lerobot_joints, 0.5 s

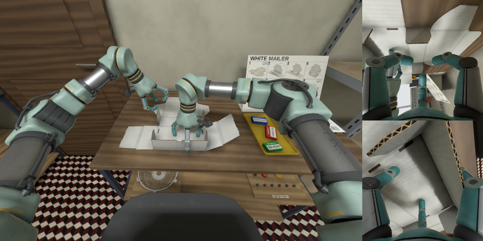R joints 95 13 -98 85 -110 104 98, 491 -20 21, -13 1 -99, -48 87 7, 106, tips 0 -60 147, 53 30 146, -54 29 146. L joints 84 28 -63 73 -121 104 43, 626 108 117, 15 -46 -88, 86 50 -12, 42, tips 0 29 133, 25 -15 133, -25 -15 133. Torso joints 250. Base. Head 1 42. Camera 105 1 474, 75 1 -66, 1 -100 0
{"right_j1.pos": 94.8, "right_j2.pos": 13.5, "right_j3.pos": -97.6, "right_j4.pos": 84.9, "right_j5.pos": -110.3, "right_j6.pos": 104.1, "right_j7.pos": 98.3, "right_grip.pos": 75, "right_thumb_x.pos": 0.0, "right_thumb_y.pos": -60.2, "right_thumb_z.pos": 146.7, "right_index_x.pos": 52.8, "right_index_y.pos": 30.3, "right_index_z.pos": 146.5, "right_middle_x.pos": -54.4, "right_middle_y.pos": 29.3, "right_middle_z.pos": 146.0, "left_j1.pos": 83.6, "left_j2.pos": 28.3, "left_j3.pos": -63.1, "left_j4.pos": 73.3, "left_j5.pos": -121.4, "left_j6.pos": 103.9, "left_j7.pos": 43.1, "left_grip.pos": 30, "left_thumb_x.pos": 0.0, "left_thumb_y.pos": 28.9, "left_thumb_z.pos": 132.8, "left_index_x.pos": 25.3, "left_index_y.pos": -14.6, "left_index_z.pos": 132.5, "left_middle_x.pos": -25.4, "left_middle_y.pos": -14.5, "left_middle_z.pos": 132.8, "t1.pos": 250.3, "forward.pos": 0.0, "left.pos": 0.0, "turn_left.pos": 0.0, "pan.pos": 0.6, "tilt.pos": 41.6}

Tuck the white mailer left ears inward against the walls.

{"right_j1.pos": 93.4, "right_j2.pos": 13.0, "right_j3.pos": -98.2, "right_j4.pos": 82.9, "right_j5.pos": -109.9, "right_j6.pos": 103.8, "right_j7.pos": 96.9, "right_grip.pos": 76, "right_thumb_x.pos": 0.0, "right_thumb_y.pos": -60.6, "right_thumb_z.pos": 147.2, "right_index_x.pos": 48.9, "right_index_y.pos": 28.3, "right_index_z.pos": 147.5, "right_middle_x.pos": -61.7, "right_middle_y.pos": 29.4, "right_middle_z.pos": 147.2, "left_j1.pos": 78.2, "left_j2.pos": 26.7, "left_j3.pos": -53.8, "left_j4.pos": 69.0, "left_j5.pos": -120.1, "left_j6.pos": 98.6, "left_j7.pos": 62.8, "left_grip.pos": 30, "left_thumb_x.pos": 0.0, "left_thumb_y.pos": 28.6, "left_thumb_z.pos": 132.8, "left_index_x.pos": 25.4, "left_index_y.pos": -14.6, "left_index_z.pos": 132.5, "left_middle_x.pos": -25.6, "left_middle_y.pos": -14.5, "left_middle_z.pos": 132.7, "t1.pos": 249.8, "forward.pos": 0.0, "left.pos": 0.1, "turn_left.pos": 0.0, "pan.pos": 0.6, "tilt.pos": 41.6}
